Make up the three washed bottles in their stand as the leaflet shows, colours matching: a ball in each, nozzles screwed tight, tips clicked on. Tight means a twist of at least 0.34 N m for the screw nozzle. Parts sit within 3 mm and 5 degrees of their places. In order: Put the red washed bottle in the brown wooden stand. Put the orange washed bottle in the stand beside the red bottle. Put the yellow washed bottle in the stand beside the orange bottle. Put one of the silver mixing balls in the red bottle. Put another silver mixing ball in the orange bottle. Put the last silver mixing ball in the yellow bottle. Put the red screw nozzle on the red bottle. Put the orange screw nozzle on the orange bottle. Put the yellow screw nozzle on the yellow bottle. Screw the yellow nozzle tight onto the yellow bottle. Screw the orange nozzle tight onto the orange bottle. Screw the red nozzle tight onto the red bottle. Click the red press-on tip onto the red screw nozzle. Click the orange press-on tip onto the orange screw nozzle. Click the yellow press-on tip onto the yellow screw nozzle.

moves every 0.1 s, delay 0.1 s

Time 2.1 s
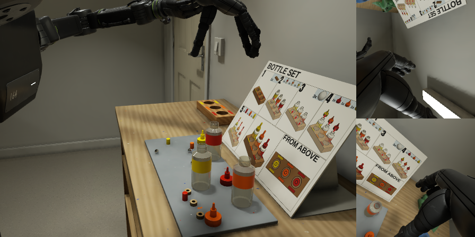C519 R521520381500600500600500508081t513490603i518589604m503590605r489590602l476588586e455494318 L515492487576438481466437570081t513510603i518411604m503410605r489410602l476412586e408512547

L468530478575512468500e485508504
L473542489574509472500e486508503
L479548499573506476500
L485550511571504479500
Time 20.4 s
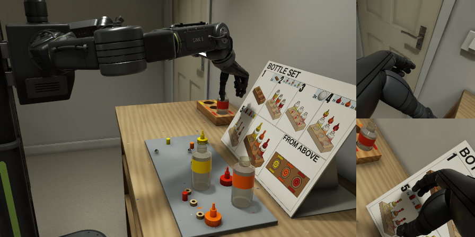C519 R541562460500600500580500561060t512503605i520576606m505575605r491534555l482533549e468523391 L460542621574561473466500406081t513510603i518411604m503410605r489410602l476412586e344528616

R494494428500498500500
R493494427
R494494427499498500500
R493495428
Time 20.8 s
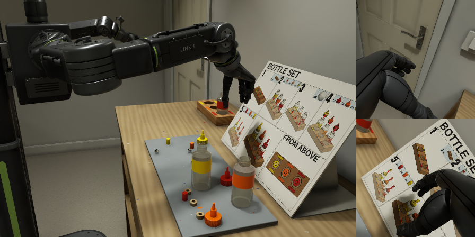C519 R539560433500600501578499562060t512503605i520576606m505575605r491534555l482533550e457529383 L460542621574561473466500406081t513510603i518411604m503410605r489410602l476412586e345528616

R494495428499498500500e480513490
R494494428500498500500e482513493
R494494428
R493495428500498500500
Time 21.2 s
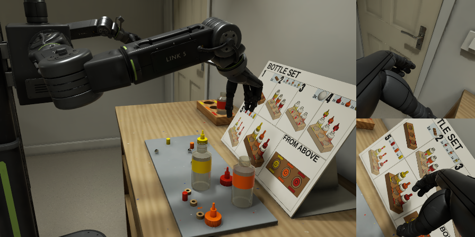C519 R538558413500600501577499564060t512503605i520576606m505575605r491534555l482533550e451533380 L460542621574561474466500406081t513510603i518411604m503410605r489410602l476412586e345528616

R493498430
R494510441
R496523456499499501500
R497532473
